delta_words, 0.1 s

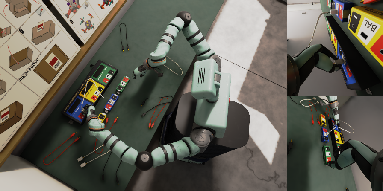R 61 1190 593, -3 100 8, -96 0 -29, 13, tips 12 21 105, 13 57 105, 5 36 62. L -244 1266 406, -73 63 25, -25 9 -96, 6, tips 13 -26 105, 13 -52 106, 6 -37 54. Base. Camera 1333, 7 93 37, 100 -8 0

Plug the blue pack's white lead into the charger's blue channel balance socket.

R right 0 open 1t500500499i499500500m500500500 L down 4 tipaway 2 ccw 1 tipright 1 close 6t501494499i501506498m500500500 B500500500
